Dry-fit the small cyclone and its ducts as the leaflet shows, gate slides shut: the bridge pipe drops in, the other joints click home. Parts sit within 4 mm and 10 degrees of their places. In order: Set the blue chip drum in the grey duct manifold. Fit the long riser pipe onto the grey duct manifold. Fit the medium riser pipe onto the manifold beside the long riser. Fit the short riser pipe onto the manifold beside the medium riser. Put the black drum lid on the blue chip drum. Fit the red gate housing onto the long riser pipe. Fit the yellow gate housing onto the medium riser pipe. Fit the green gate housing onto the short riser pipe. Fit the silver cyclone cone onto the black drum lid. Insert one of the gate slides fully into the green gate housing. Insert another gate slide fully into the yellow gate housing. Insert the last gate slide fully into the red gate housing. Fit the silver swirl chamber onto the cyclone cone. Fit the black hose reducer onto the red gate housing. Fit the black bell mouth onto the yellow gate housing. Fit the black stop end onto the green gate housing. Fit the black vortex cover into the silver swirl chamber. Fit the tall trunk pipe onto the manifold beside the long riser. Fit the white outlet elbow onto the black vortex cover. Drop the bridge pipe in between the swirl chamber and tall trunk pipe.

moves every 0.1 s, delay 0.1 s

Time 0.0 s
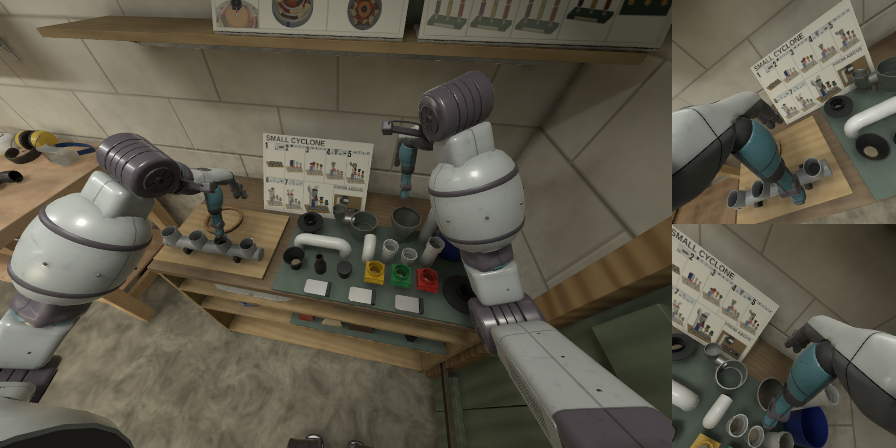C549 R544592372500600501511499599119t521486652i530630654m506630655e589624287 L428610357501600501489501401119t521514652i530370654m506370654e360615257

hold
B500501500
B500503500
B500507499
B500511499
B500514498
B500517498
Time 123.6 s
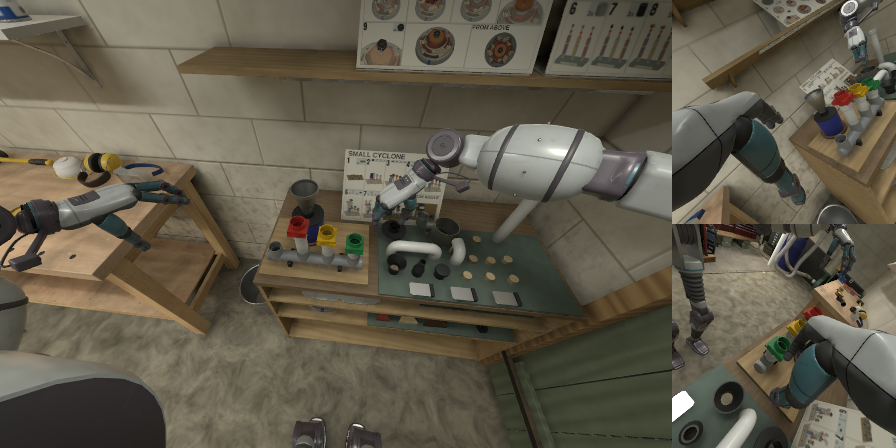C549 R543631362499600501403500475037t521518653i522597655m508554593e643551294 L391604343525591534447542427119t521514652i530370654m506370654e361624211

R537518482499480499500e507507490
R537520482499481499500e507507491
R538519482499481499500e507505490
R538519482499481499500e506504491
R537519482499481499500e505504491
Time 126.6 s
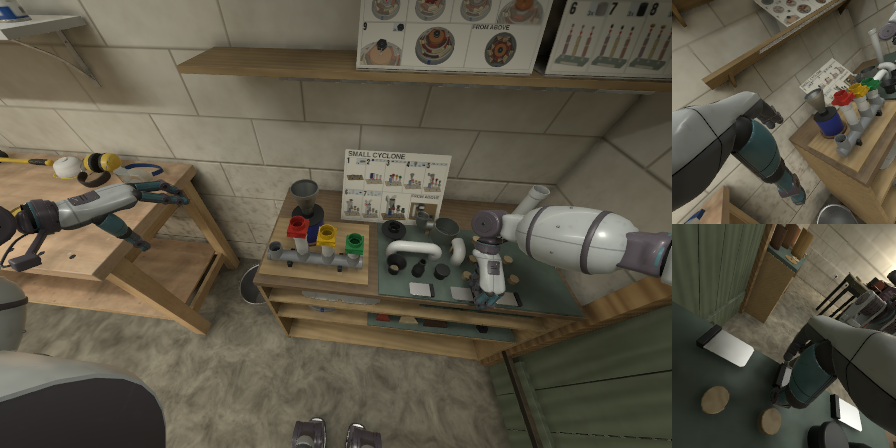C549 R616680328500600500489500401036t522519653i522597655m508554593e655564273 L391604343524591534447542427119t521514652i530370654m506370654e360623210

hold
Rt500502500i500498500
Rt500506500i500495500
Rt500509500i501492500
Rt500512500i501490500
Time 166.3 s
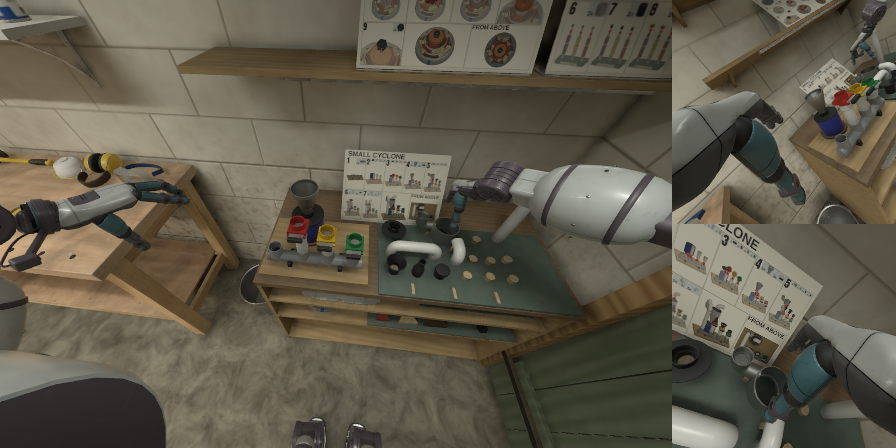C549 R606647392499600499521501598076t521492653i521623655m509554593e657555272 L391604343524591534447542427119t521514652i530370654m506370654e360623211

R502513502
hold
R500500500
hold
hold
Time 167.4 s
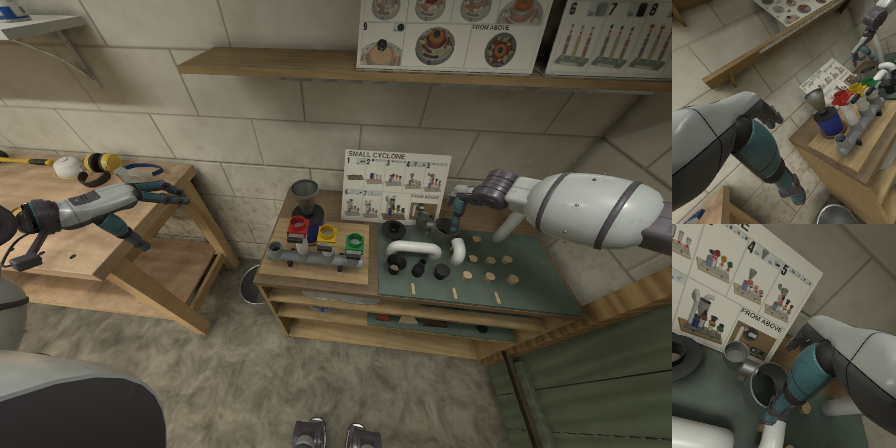C549 R608653393500600500523500597082t521490653i525626654m507559622e656558273 L391605343525591534447542427119t521514652i530370654m506370654e361624211

Rm499561520
Rm500529502
Rm500511499
Rm500504500
hold
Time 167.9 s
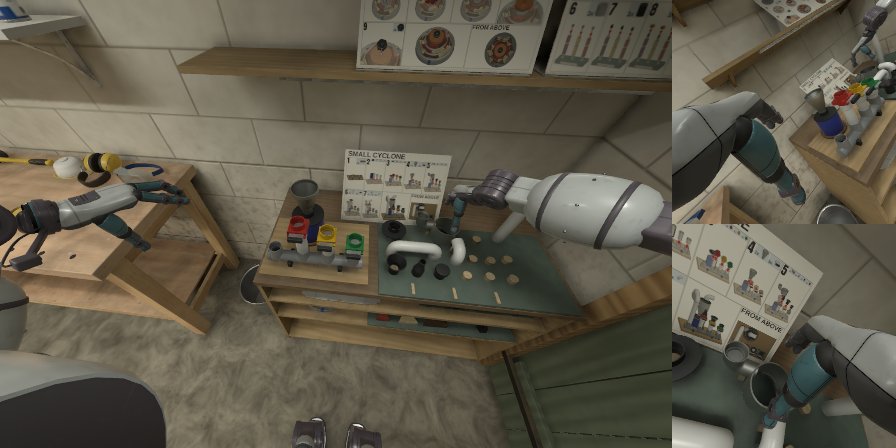C549 R608653393500600500523500597119t521486652i530630653m506629654e656558273 L391605343525591534447542427119t521514652i530370654m506370654e361624211

hold
R500507498t500506501i500497501m500496500
R501514497i500495501m500495500
R501519497m500495500
R501519498t500503501m500499500
R500520499t500500501i500499500m500498500
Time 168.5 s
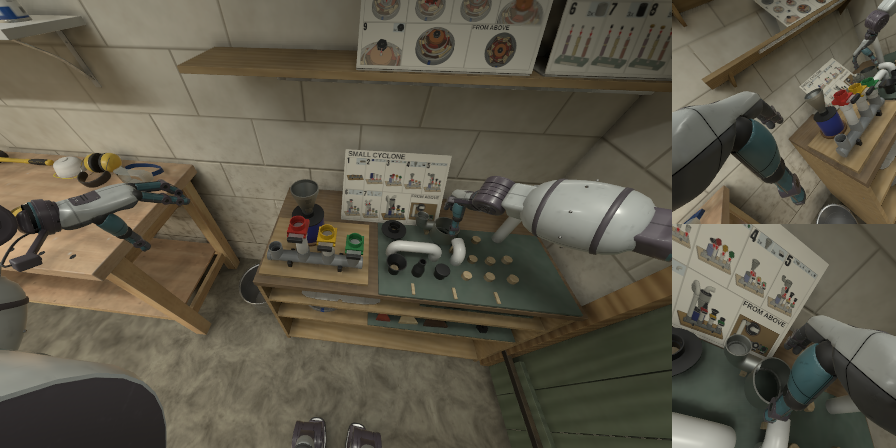C549 R608658392500600500523500597112t521492653i529625655m506625654e656560273 L391605343525591534447542427119t521514652i530370654m506370654e361624211

R500520499t500502500i500498500m500498500
R500519500t500506500i500495500m500494500
R499516500t500509500i500492500m500492500e497504505
R499510500t500510500i500491500m500490500e498501504
Rt500504500i500490500m500495500
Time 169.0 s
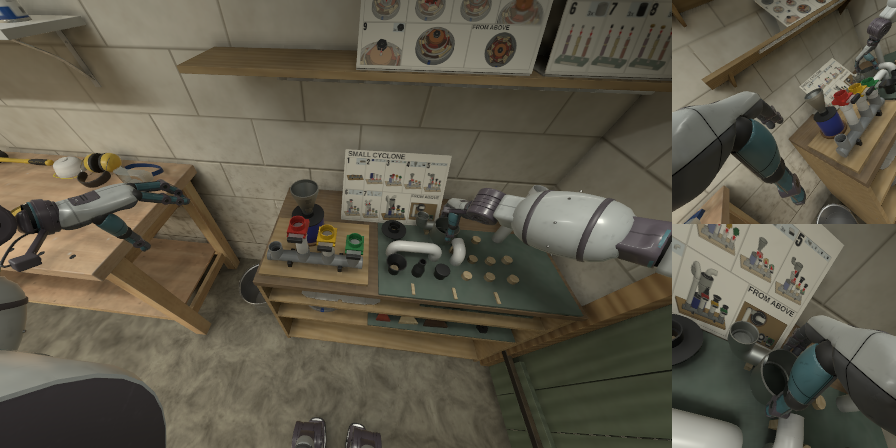C549 R608668392500600500523500597096t522500654i529617655m506618654e654564274 L391604343524591534447542427119t521514652i530370654m506370654e360623210

Rt500507500i500495500m500497500
Rt501522500i500488501m500494500
Rt501537498i500479501m500489500
Rt502538497i500476500m500488499
Rt502539496i499473499m500485499
hold
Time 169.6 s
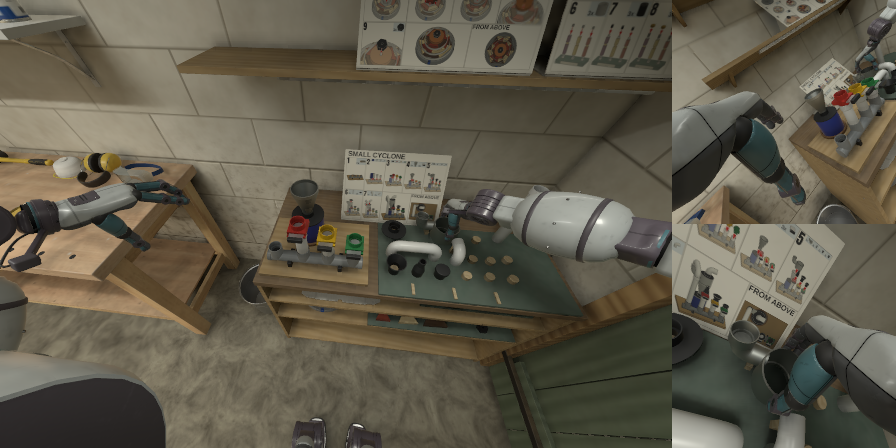C549 R608668392500600500523500597088t521505654i530614655m506614654e654564274 L391604343525591534447542427119t521514652i530370654m506370654e361623210

R500498500t503539496
R500491500
R500481500
R496470500
R489462501
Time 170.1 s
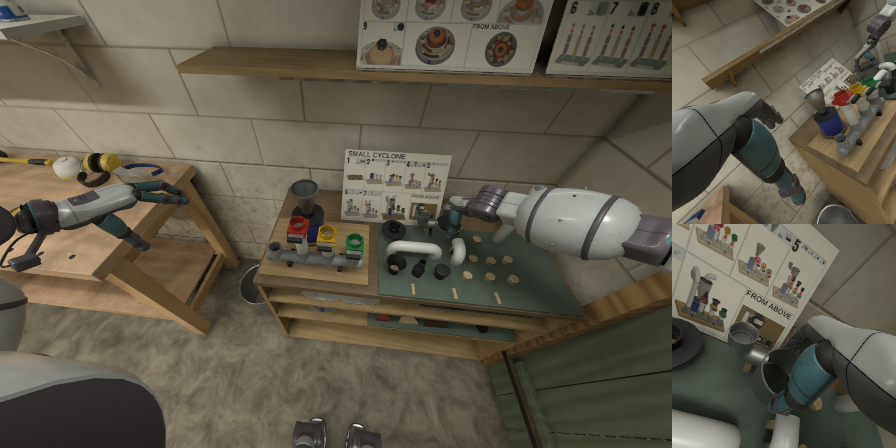C549 R608663391500600500523500597088t521505654i530613655m505613654e655563273 L391604343525591534447542427119t521514652i530370654m506370654e360623210

R476462501e499486505
R463465501e495488512
R453469502e491491518
R450473502e488494521
R450473502e486494523
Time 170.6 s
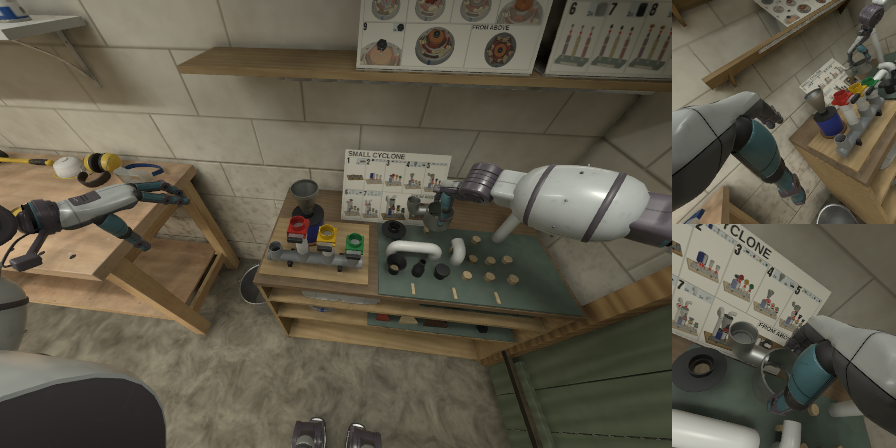C549 R592645392500600501523499597088t522505654i530613655m505613654e654557277 L391605343524591534447542427119t521514652i530370654m506370654e361623211

R451472502e485493524
R451474501e484494526
R451473502e482494526
R451472502e480493527
R450472502e478491527
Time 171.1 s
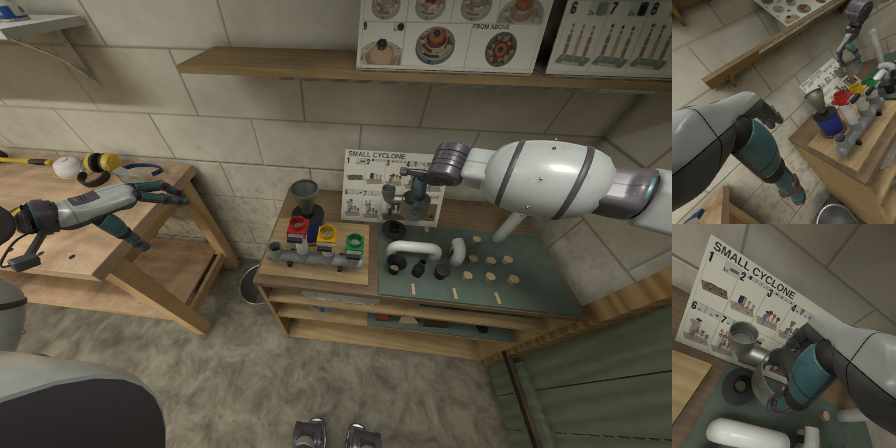C549 R566631393500600501524499597088t522505654i530613655m505613654e646554289 L391604343524591534447542427119t521514652i530370654m506370654e360623210

R451474501e476492528
R451473502e474491528
R451473502e472490528
R451473502e471490528
R451473502e469489527
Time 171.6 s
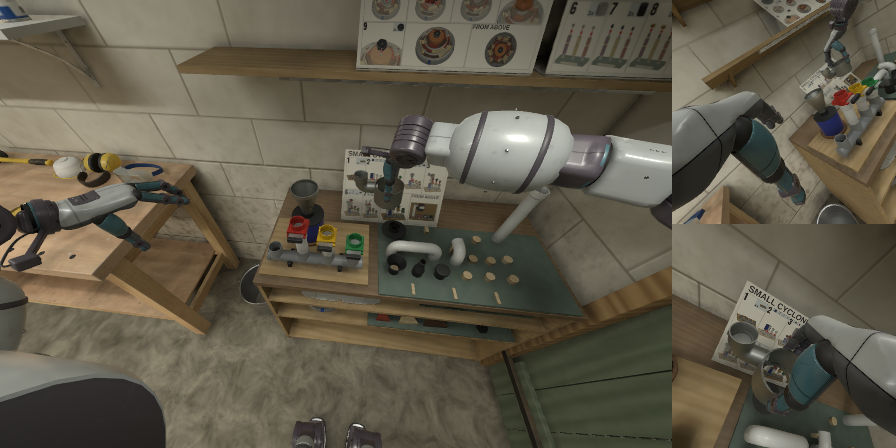C549 R541617394501600501523499597088t522505654i530613655m505613654e633549304 L391604343524591534447542427119t521514652i530370654m506370654e360623211

R451474501e467489526
R451471502500500501500e466487525
R451473501e465488525
R451474501e463489524
R451472502e461487522
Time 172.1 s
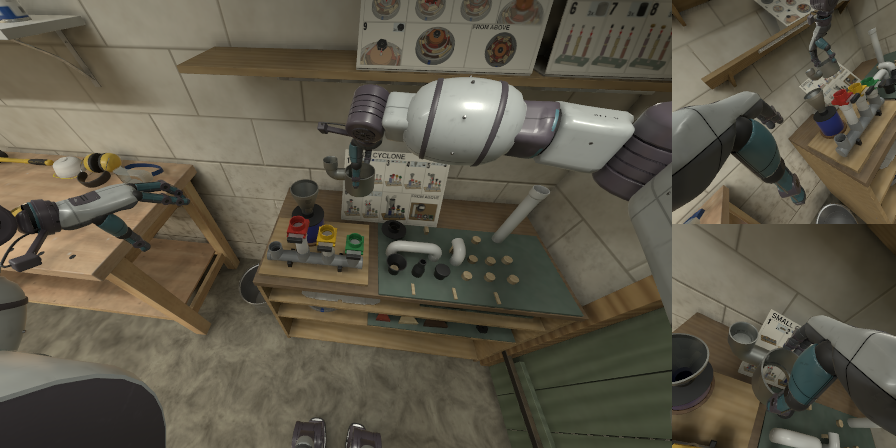C549 R515604394500600500524500597088t522505654i530613655m505613654e616543317 L391605343524591534447542427119t521514652i530370654m506370654e360623210

R450475502e459487521
R449481501e456490520
R447488501e454494519
R446492502e452497517
R449505502e454503515
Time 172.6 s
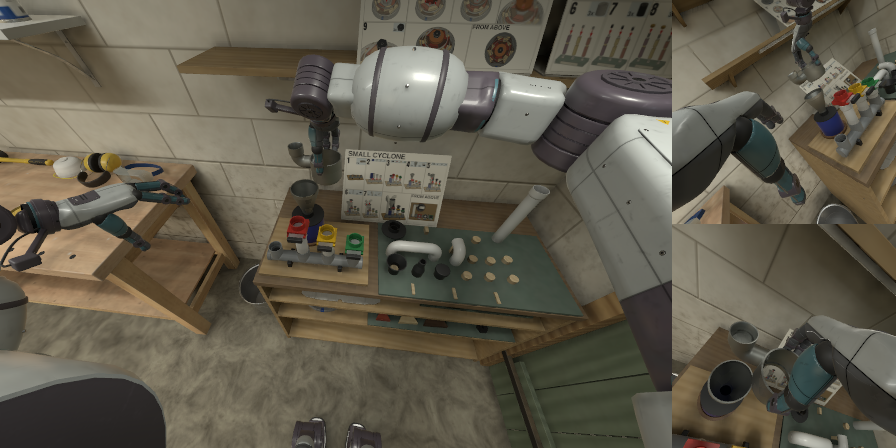C549 R489594396500600500524500597088t522505654i530613655m505613654e594538328 L391604343524591534447542427119t521514652i530370654m506370654e360623211

R455513501e459508512
R471519501e474511507
R488520500e488511503
R499513500
hold
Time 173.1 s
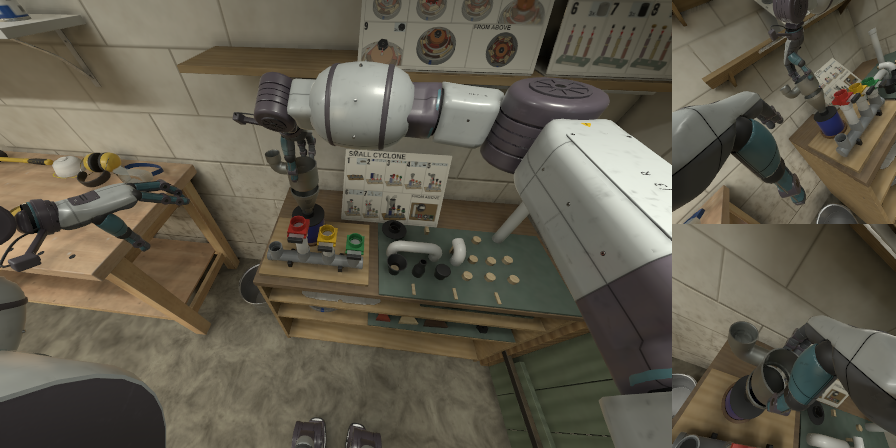C549 R473602396501600500524500597088t522505654i530613655m505613654e577541333 L391604343525591534447542427119t521514652i530370654m506370654e361623210

R501499500
Rt501539496m502486499
hold
hold
R501502499501500502500
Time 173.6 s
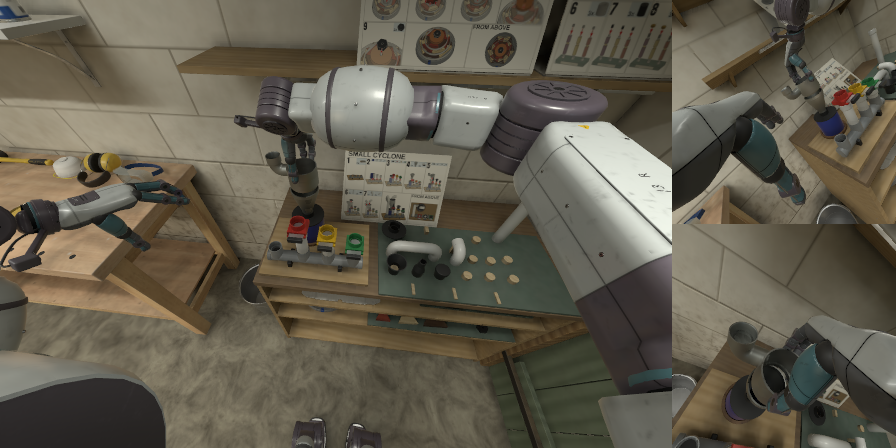C549 R473602396500600500523500597088t521505654i530613655m506613654e577542333 L391604343525591534447542427119t521514652i530370654m506370654e361623210

R501504498501500504500
R501506498501500505500
R501505499501499504500
R501506499
R500507500
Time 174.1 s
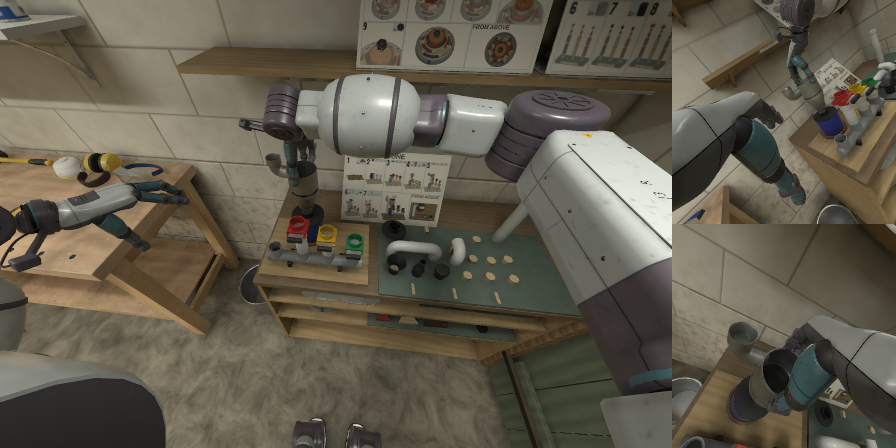C549 R473605396495600502523500597088t521505654i530613655m506613654e580545333 L391604343525591534447542427119t521514652i530370654m506370654e360623210

R500509500
R500511500
R500512500
R500515500t503540496
R500516500
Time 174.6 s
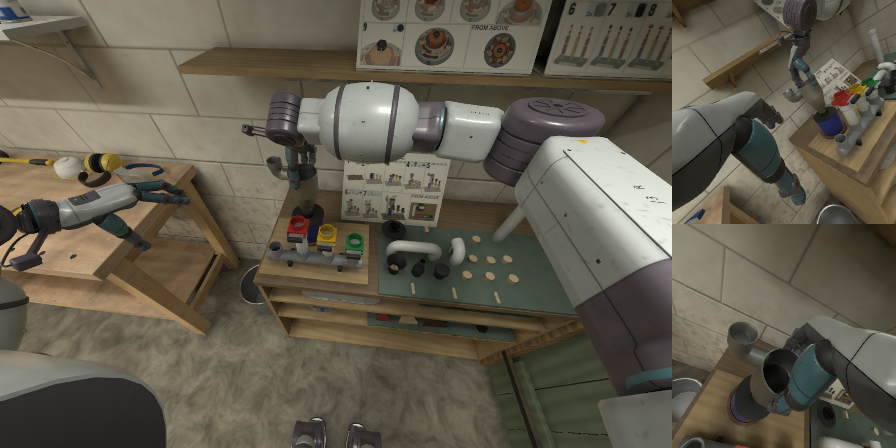C549 R473608397494600502523499597088t521505654i530613655m506613654e580548333 L391604343524591534447542427119t521514652i530370654m506370654e360624211

hold
hold
hold
R500508500e500500501
R500502500e500497501
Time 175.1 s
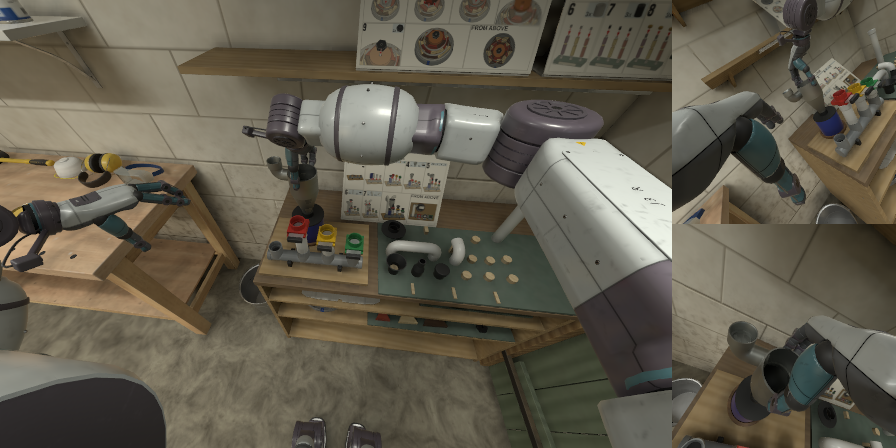C549 R473608397494600503523499597088t521505654i530613655m506613654e580548333 L391605343524591534447542427119t521514652i530370654m506370654e360624211

R500498500e500496500
R500495500
R500494500
hold
hold
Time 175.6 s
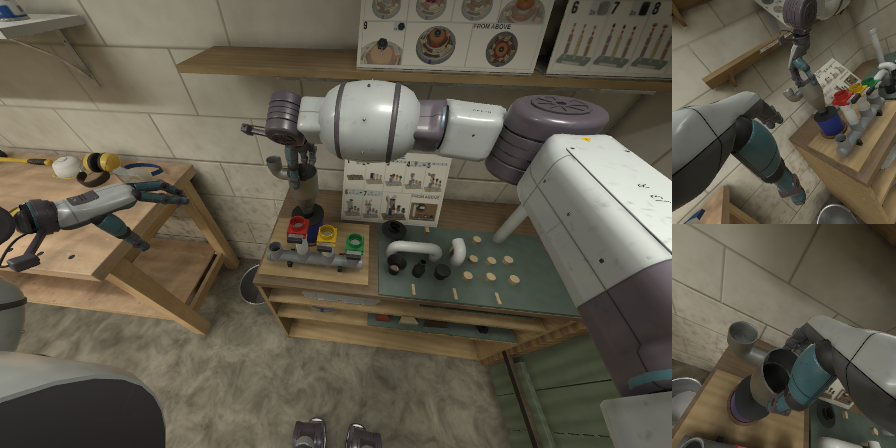C549 R473607395495600502523499597088t521505654i530613655m506613654e581547332 L391604343525591534447542427119t521514652i530370654m506370654e360623210

hold
hold
R500503500
R500507499t501530498i499481500m500490499
Rt500510500i500493500m500497500
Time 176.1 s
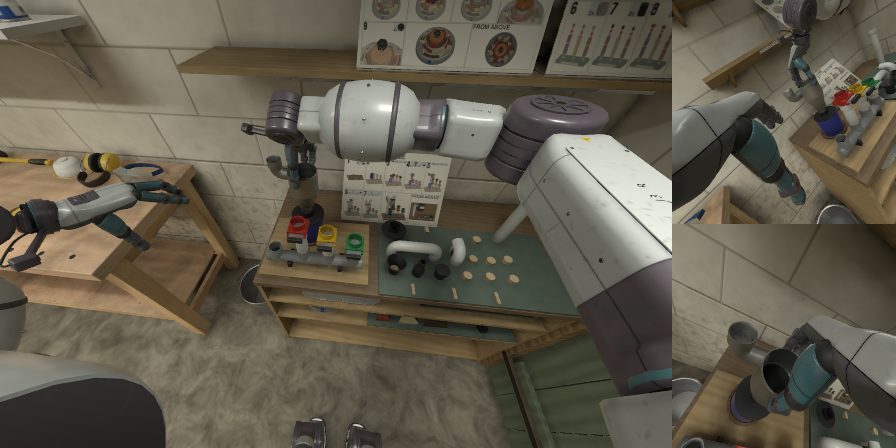C549 R473608396495600502523499597088t521505654i530613655m506613654e580547332 L391604343525591534447542427119t521514652i530370654m506370654e361623210

Rt500499500i500501500m500501500
hold
Rt500499500m500501500
Ri500500501
Rt500498500i500502500m500503500
R500501500t500493500i500507500m501507500
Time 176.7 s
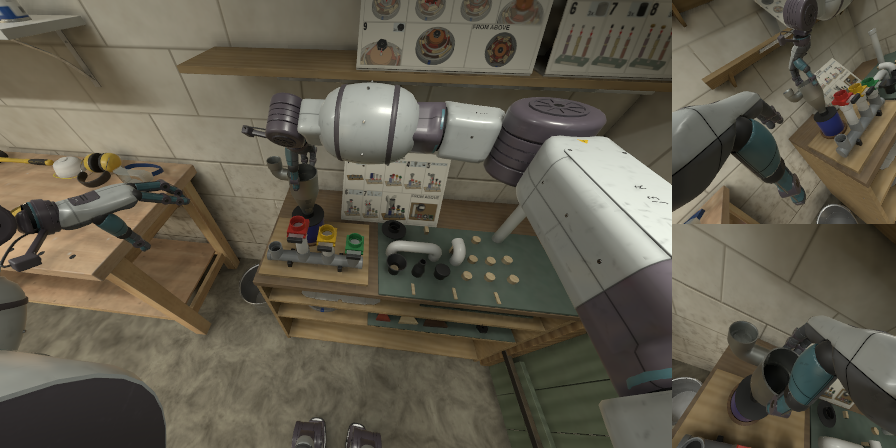C549 R473608396494600502523499597093t521502653i530615655m506615654e580547333 L391604343525591534447542427119t521514652i530370654m506370654e361623210

Rt501491500i500508500m500508500
Rt501494500i499504500m500504500
R500498500t500498500
R500489500
R500478500t500501500m500498500
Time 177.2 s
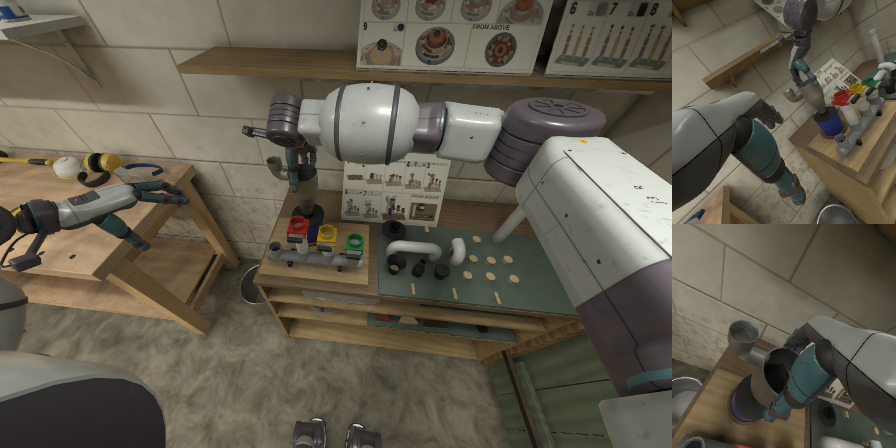C549 R473608396494600502523500597109t522493653i530622655m506623654e580547333 L391604343525591534447542427119t521514652i530370654m506370654e361623210

R501466499t500505500i500497500m500495500e501480500
R506463497500501500500t500508500i500493500m500492500e505477499
R520476491500502500500t500510500i500490500m500490500e519485495
R536499484499503499500t500510500i500490500m500489500e532498491
R545517481499503499500t500510500i500490500m500489500e540508487
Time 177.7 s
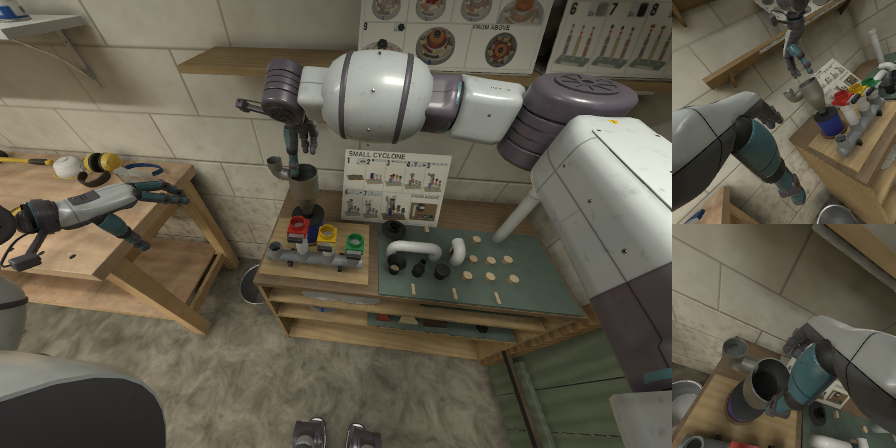C549 R476594394494600503524499597092t522501654i529615655m506614654e584539332 L391604343525591534447542427119t521514652i530370654m506370654e361624211

R546523481499503499500t500510500i500490500m500489500e540511485
R545527481499503499500t500510500i500490500m500489500e539513484
R543527481499504499500t500509500i500490500m500489500e538513483
R543527481499504499500t500509500i500489500m500489500e537512481
R543526481499503499500t500509500i500490500m500495500e536511479
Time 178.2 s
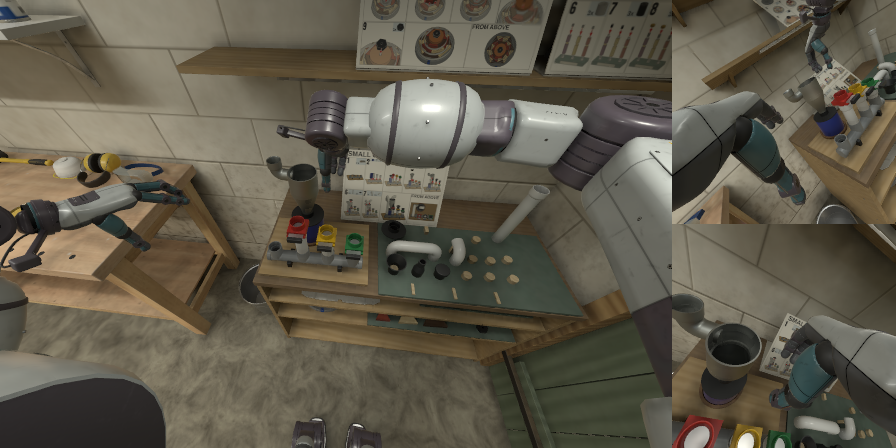C549 R499605384496600502530499596060t522517654i529599655m506597654e605545324 L391604343525591534447542427119t521514652i530370654m506370654e361624210

R544527480499503499500t500508500i500494500m500495500e536512478
R544528480499503499500t500503500i501497500e535512477
R544527481499504499500t500499500i501498500m499500500e534511475
R543526481499504499500t500506499i500495499m500498500e533510473
R543527480499503499500t500503500i500499500m500499500e532510472
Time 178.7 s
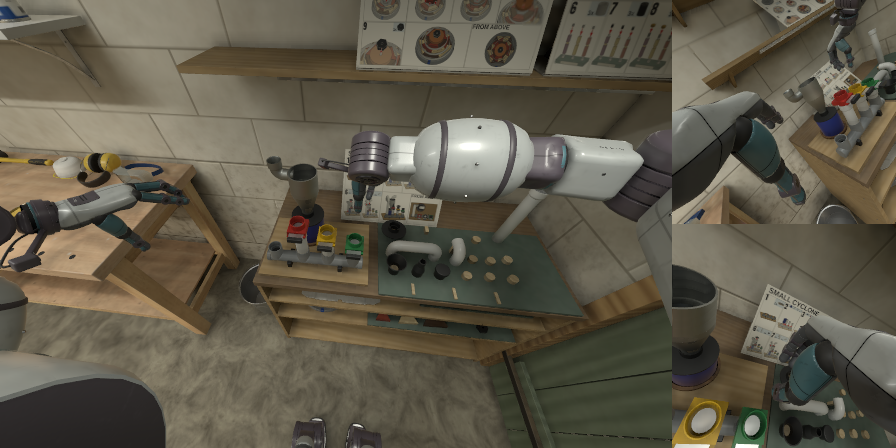C549 R522619374497600502535500594043t522525654i530589655m506589654e624551312 L391604343525591534447542427119t521514652i530370654m506370654e361624210

R544527480499503499500t500502500i500501500m500499500e532510471
R544528480499504499500e531510469
R544526481500504499500e529509468
R544526481500503499500e528507466
R544528480499503499500e527508466
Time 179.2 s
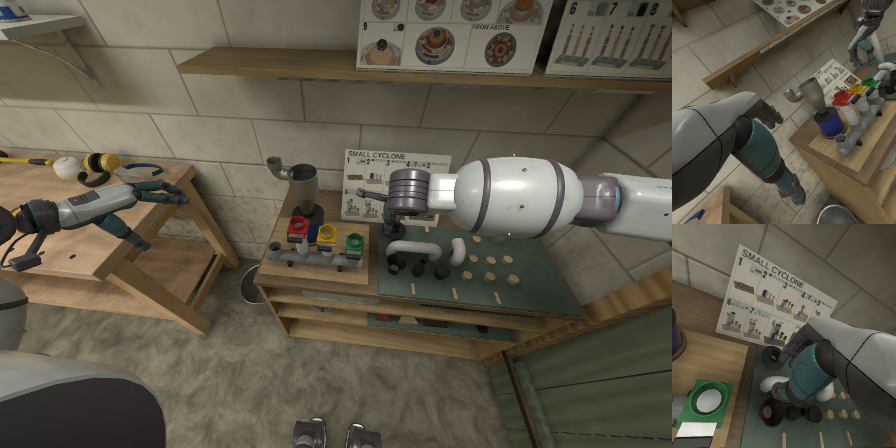C549 R545633364498600501541500591039t522528653i530588655m506588654e640556296 L391604343525591535447542427119t521514652i530370654m506370654e361624211

R543526481499503499500e526506465
R543527481499503499500e524506465
R541527483500503499500e520505466
R535530484500503499500e516507471
R523527490e508508483
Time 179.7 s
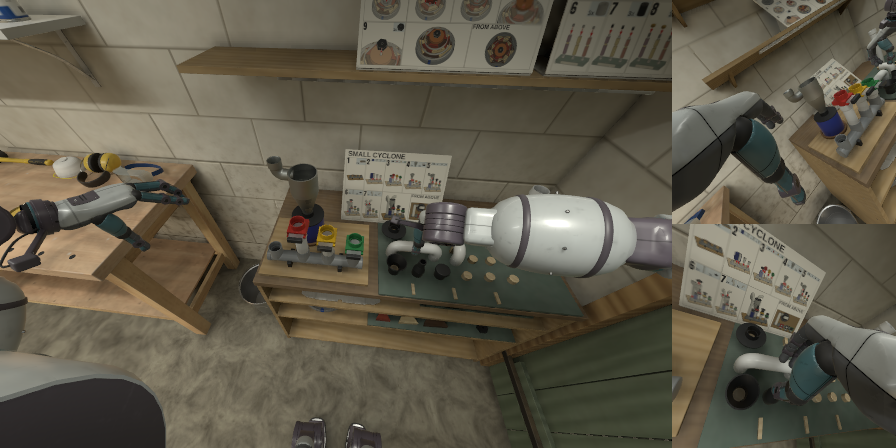C549 R567647354500600500546500589039t522528653i530588655m506588654e653559277 L391604343525591534447542427119t521514652i530370654m506370654e361624210

R510525495e502509494
R502513500
R500504500
hold
hold
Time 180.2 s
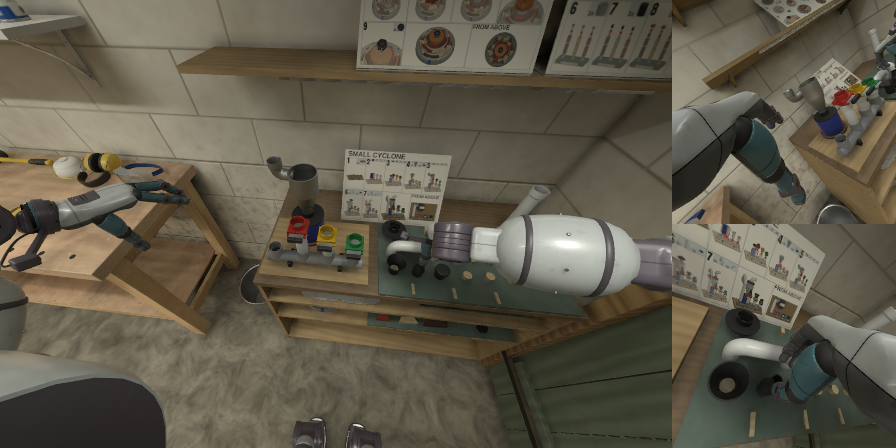C549 R574656351500600500547500588039t522528653i530588655m506588654e655562273 L391604343525591534447542427119t521514652i530370654m506370654e361623210

hold
hold
R500507498
R501513496
R501518496
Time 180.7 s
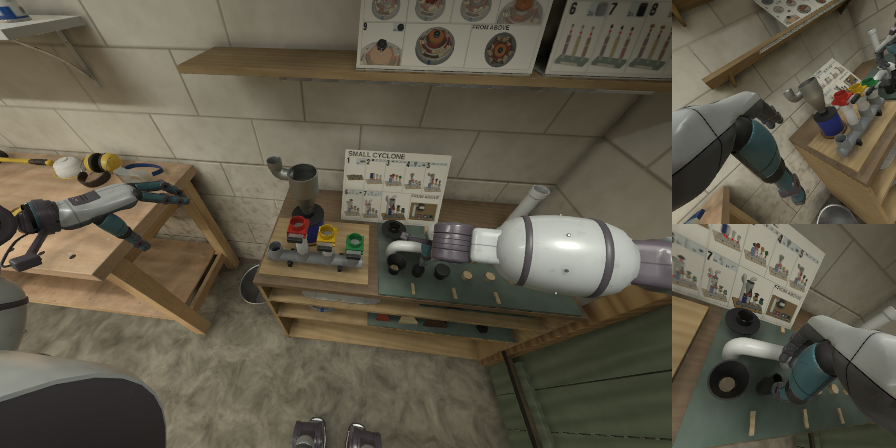C549 R574657351500600500547500588039t522528653i530588655m506588654e655563273 L391604343525591534447542427119t521514652i530370654m506370654e361624211

R501518499t500502500i500498500m500498500
R500518500t500506500i500494500m500495500
R500515501t500509500i500491500m500492500e497505504
R499509500t500510500i500489500m500490500
Rt500504500i500494500m500495500
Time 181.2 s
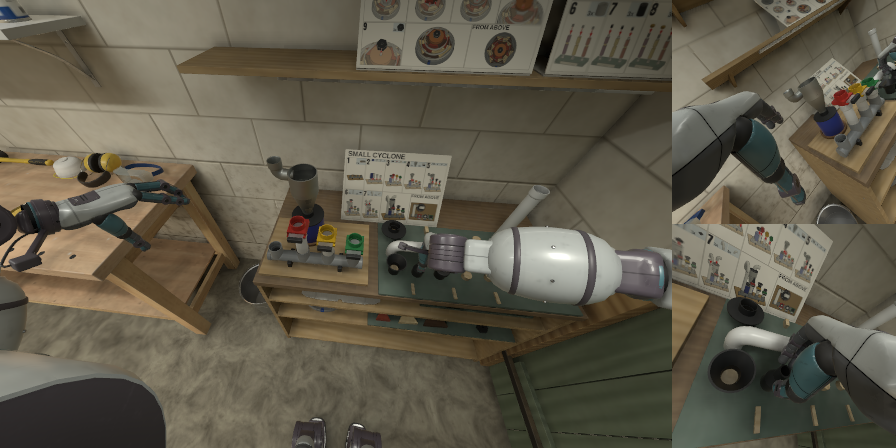C549 R574666350500600500547500588029t522533653i530583655m506583654e654567273 L391604343524591534447542427119t521514652i530370654m506370654e360623211

Rt500504500i500494500m500495500
Rt500506498i500494498m500498499
Rt502521493i499486495m500494497
Rt504533487i499479491m501491496
Rt505534486i499477490m501491496
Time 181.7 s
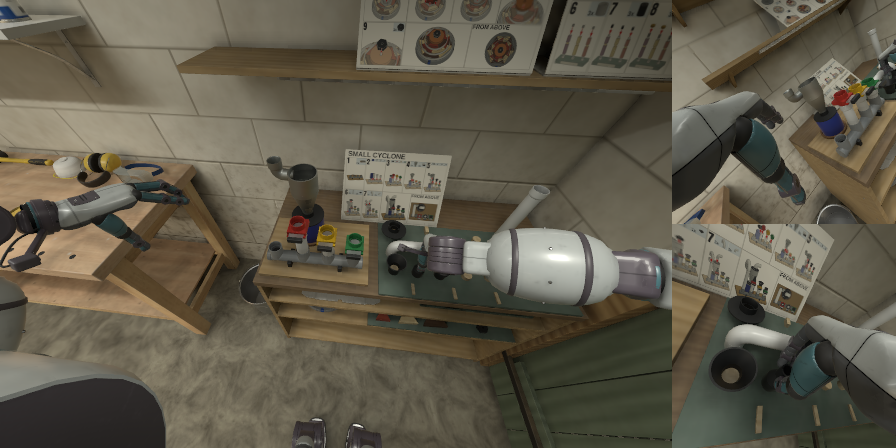C549 R574667350500600500547500588016t521539653i530576655m506575654e654567274 L391604343525591534447542427119t521514652i530370654m506370654e360623211

Rt505534486i499475490m501490496
R500498500
R500490500
R500480500t505533487
R498468500t505531487i499476491
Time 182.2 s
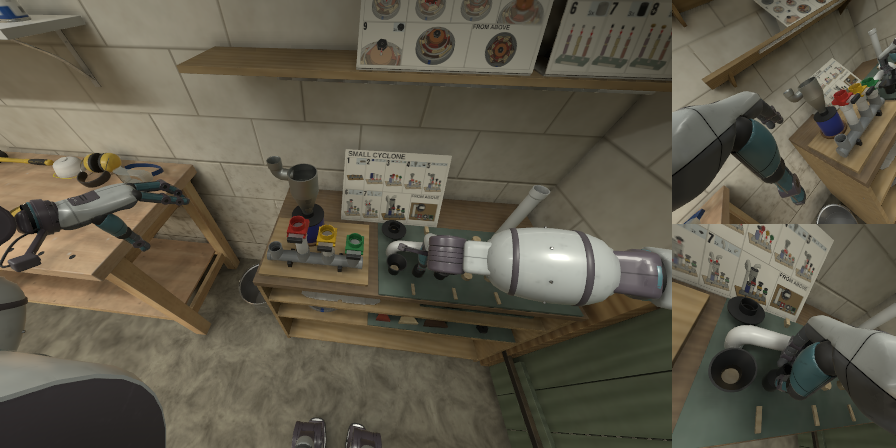C549 R574666350500600500547500588014t521541652i530576655m506575653e654567273 L391604343525591534447542427119t521514652i530370654m506370654e360623210

R494460501500499500500t505530488i500477491m500491496e504481500
R484454502500496500500t505529489i500478492e501479506
R475453504499493500500t504528490m501492497e497481511
R465457504499490500500t504527490i498479492e492484518
R458461505499488500500t504526490i498480492e487486524
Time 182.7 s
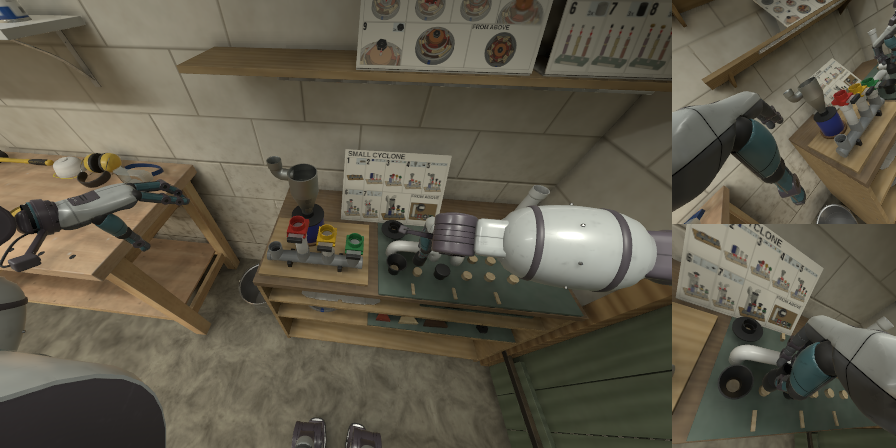C549 R568645350500600500543500590014t521541652i531576655m505575653e655558274 L391604343525591534447542427119t521514652i530370654m506370654e360623211

R454466505499487500500t504525491i498481493e484488529
R452466506500486500500m500492497e482487530
R453468505500486500500t505525491e480486530
R453467506500486500500e479485529
R452469505500486501500e477485528
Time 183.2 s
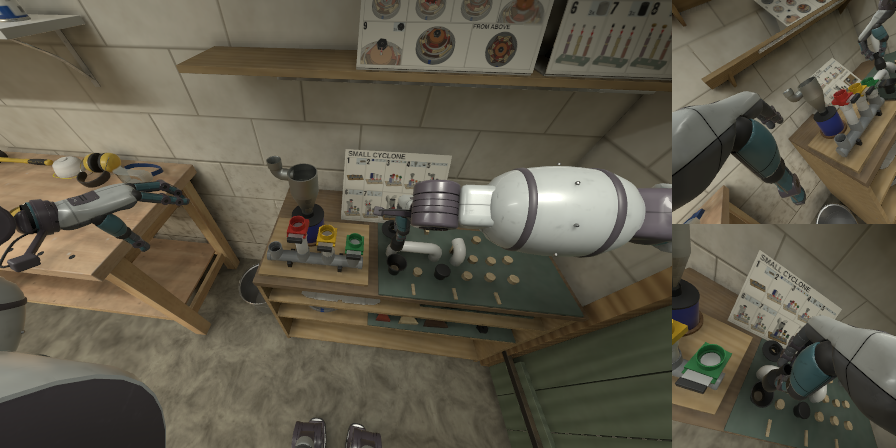C549 R545626352501600500520500598014t521541653i530576655m505575654e647551288 L391604343524591534447542427119t521514652i530370654m506370654e360623210

R450471505500486501500e475485529
R449473506500486500500e472486530
R449476506500485500500e470488530
R447478506500485501500e469488528
R446480506500484501500e468490527
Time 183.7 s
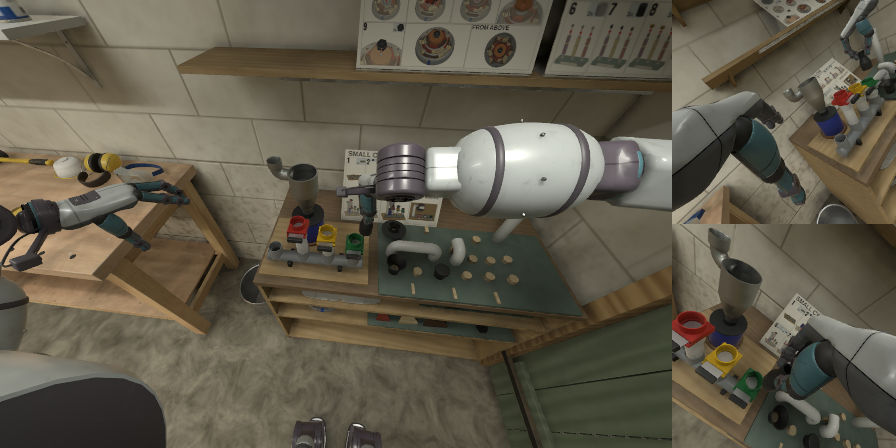C549 R519612356501600500495500600014t522541653i530576655m505574653e633544305 L391604343524591534447542427119t521514652i530370654m506370654e360623211

R446482506500484501500t503524492m501494498e466490526
R446486506500484501500e464492526
R444487506500484501500e463494525
R444487506500484501500e462495523
R446490506500485501500e462496520
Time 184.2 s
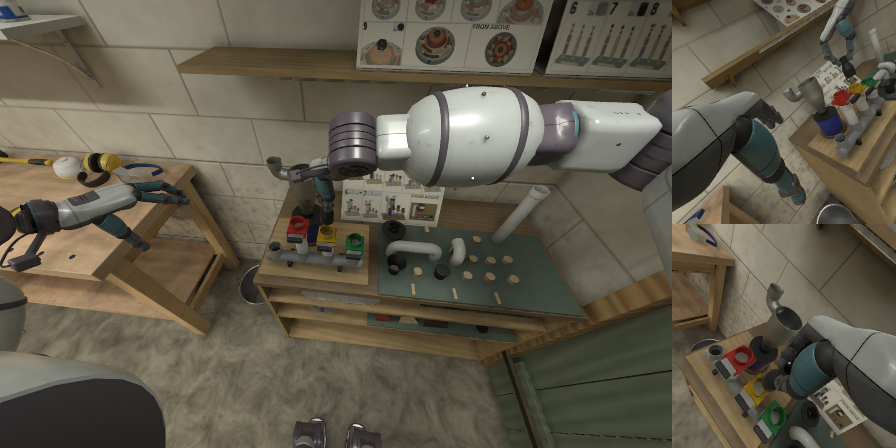C549 R490603358501600500466500594014t522540653i530576655m506574654e614538319 L391604343524591534447542427119t521514652i530370654m506370654e360623210

R452496506500486501500t503524492i500482493e465500517
R468508504500490501500e477507511
R485517502e490512505
R497514501501499501500m500494497
R501505500
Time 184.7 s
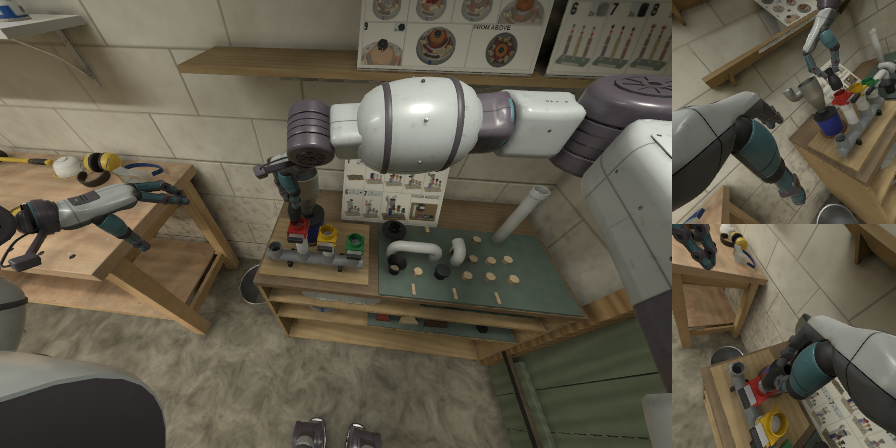C549 R470604361501600499448501585014t521540653i531575655m506574654e599539326 L391605343525591534447542427119t521514652i530370654m506370654e361623210

hold
Rt504525491i498482493m501494497
R500501500
R501505500t505526490i498481493m501493497
R503510500501500501500t505528490i499480492
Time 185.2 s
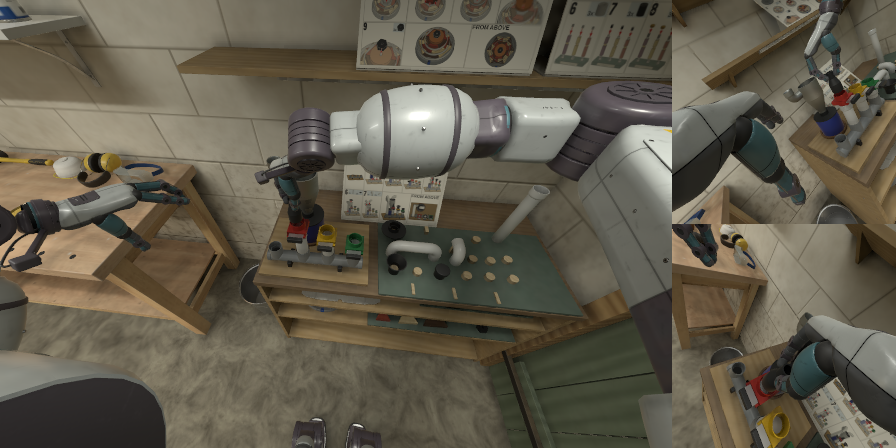C549 R470606361500600500448500585014t521540653i530576655m506574653e599540327 L391604343525591534447542427119t521514652i530370654m506370654e361623211

R503511500t505529489i499479492
R501509500
R500509500
R499512500
R500513500
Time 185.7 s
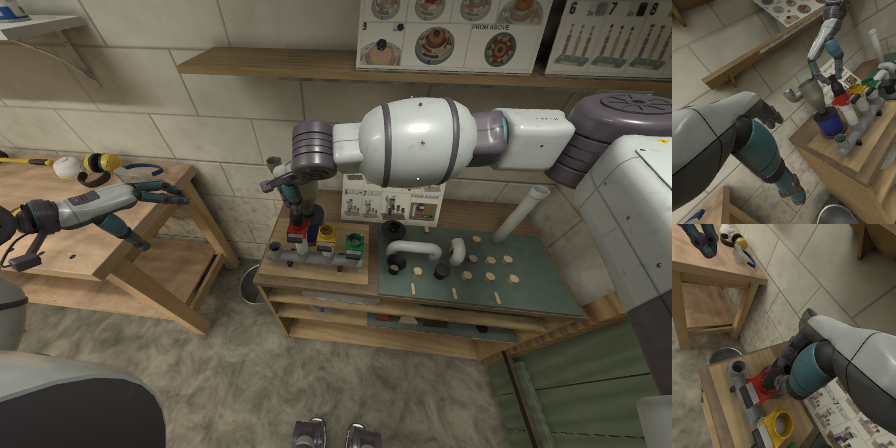C549 R470611361499600501448499585014t522540653i529576655m506574653e600544326 L391604343524591534447542427119t521514652i530370654m506370654e360623211

R500513500t504528490
R500513500e499505500
R500516499
R501516500t503528489i500480492
R501515500
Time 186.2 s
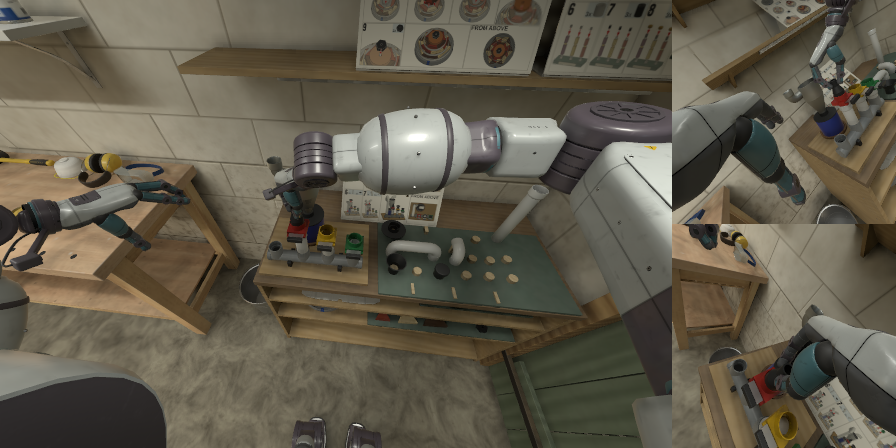C549 R470615362499600502448498585014t521540653i529576655m506574653e599547327 L391604343524591534447542427119t521514652i530370654m506370654e360624212

Rt504531488i499478492m501492497
Rt504533487i499477491m501491497
Ri499476491
R500509500
R500504501
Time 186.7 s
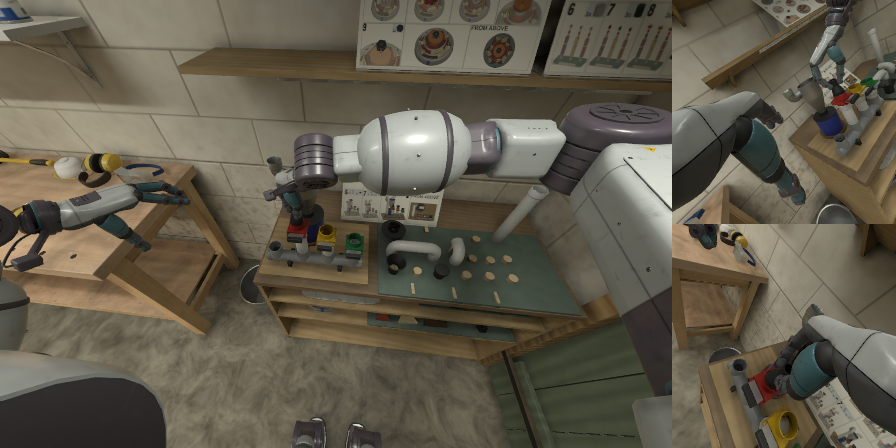C549 R470615362499600502448498585013t521541652i532574654m506575653e600547327 L391605343524591534447542427119t521514652i530370654m506370654e360624211

R500500501
R500497500
R500497500t504531487i497479491
Rt503529489i497480492m501491497
Rt503527490i497481492m501492497
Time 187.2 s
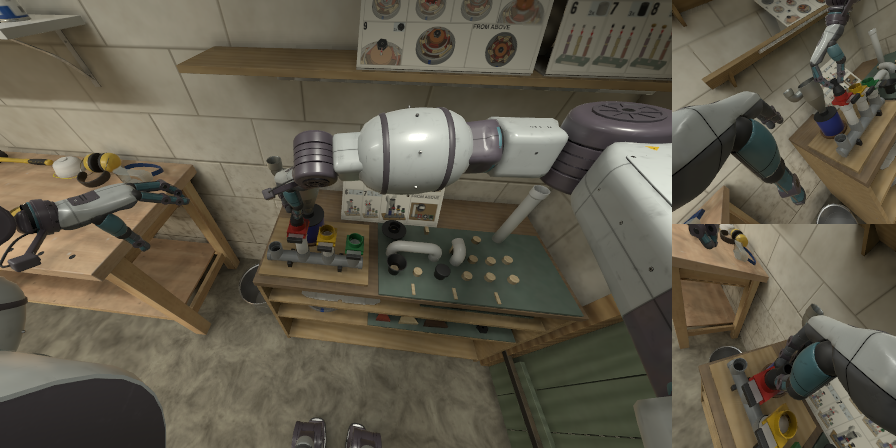C549 R471614361500600501448499585013t522541652i532575655m506575653e600546326 L391604343525591534447542427119t521514652i530370654m506370654e361623210

Rt503526491i497482493
Rt502519494i498486495m500494498
R500499500t501507498i500495498m500498499
R500500500t500500499i501500500m500501500
R500501500i501500500
R500502500t500500499i500501500m500501500
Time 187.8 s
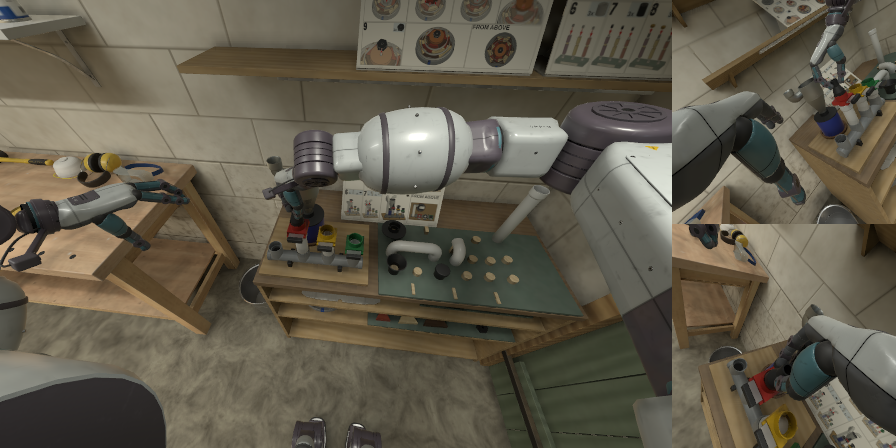C549 R470614361499600501448499585017t522539653i532576655m506576654e600546326 L391604343525591534447542427119t521514652i530370654m506370654e361624211

R500503500m500501500
Rt500498500i500503500m500503500
Rt500494501i499508500m500508500
R500499500t500489501i498511499m500510500
R500489500t500492501i498507500m500507501
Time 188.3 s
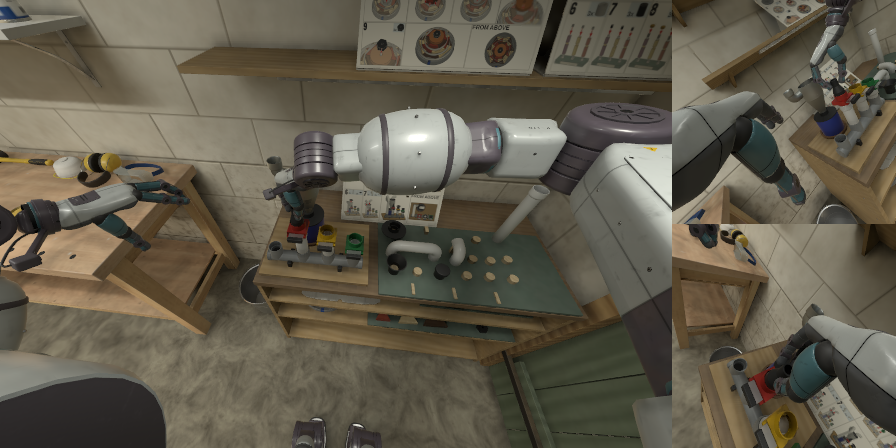C549 R470615361499600501448499585027t521535653i532582655m506582654e600547326 L391604343525591534447542427119t521514652i530370654m506370654e361624211

R502478499t500499501i499500500m500500501e503483500
R513470498500499500500t500499500i499501500m500501500e514477494
R527471497500497500500t500496500i500505500m500505500
R542486497500496500500t500491500i500509500m500509500
R553506495499495500500t500489500i500510500m500511500e549502472
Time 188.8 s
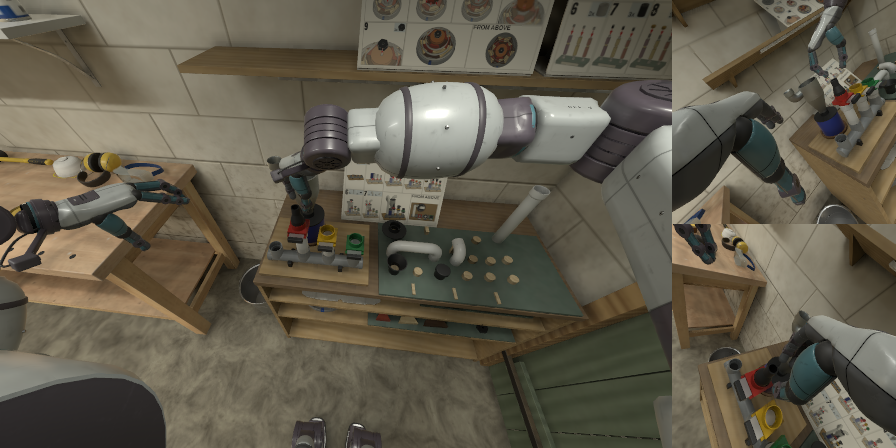C549 R478602360499600502446498584042t521527653i530589655m506589655e606539323 L391604343525591534447542427119t521514652i530370654m506370654e361624211

R557517494499495500500t500489500i500510500m500511500e551506468
R556519495499495499500t500489500i500511500m500511500e549507464
R554522495499495499500t500489500i500511500m500511500e545509463
R552524495499495500500t500489500i500511500m500510500e542509462
R551529494499496500500e539511462
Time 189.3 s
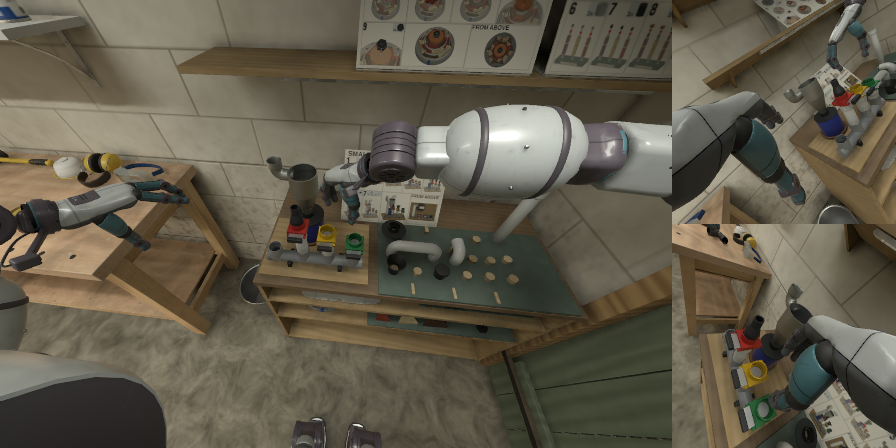C549 R506612357500600501438499579076t521510654i530606655m505607655e631542306 L391604343525591534447542427119t521514652i530370654m506370654e361624211

R550529495500496500500e534510463
R548533495500496499500e530510464
R546537496499496499500e526511466
R545536496499496500500e523510467
R544539495499496500500e520510469
